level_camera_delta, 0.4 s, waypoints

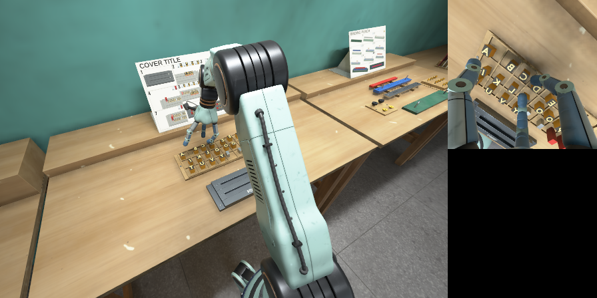R -85 503 591, -16 98 -10, 80 19 57, 71, tips 0 -82 147, 21 12 146, -21 12 146. Base. Camera 577, 0 69 72, 100 0 0

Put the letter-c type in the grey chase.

R498505499500500500501t500500500i500500500m500500500
